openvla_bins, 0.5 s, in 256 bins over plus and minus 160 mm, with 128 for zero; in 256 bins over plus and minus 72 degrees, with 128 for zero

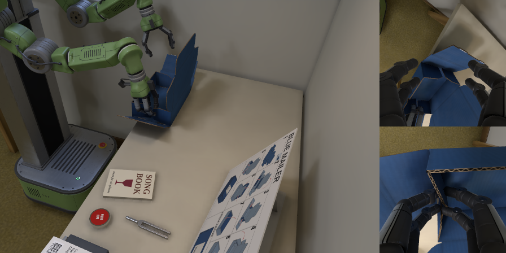R -150 -60 1190, 21 74 64, 31 -67 68, 0, tips 18 -5 144, 18 8 142, -18 4 141, -18 -11 147. L -126 -339 1355, 29 81 50, 94 -35 2, 83, tips 18 50 147, 18 -49 146, -18 -49 147, -18 50 147. Base. Camera 802, 6 -74 -67

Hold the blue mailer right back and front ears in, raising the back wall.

128 128 128 128 128 128 0 128 128 128 128 128 128 128 128 128 128 128 128 135 133 203 120 132 102 170 128 128 128 128 128 128 128 128 128 128 128 128 128 128 128
